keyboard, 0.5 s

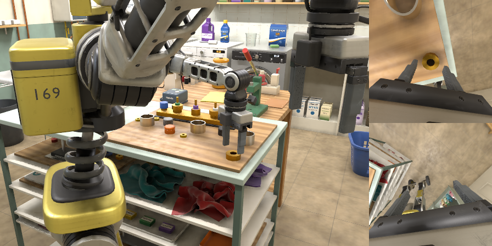R 213 168 511, 0 100 0, 33 0 -95, 110. L 151 427 967, 0 100 0, 50 1 -87, 64. Base. Camera 482, 0 34 94, 100 0 0

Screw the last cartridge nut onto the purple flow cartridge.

L> d1 f27 w1
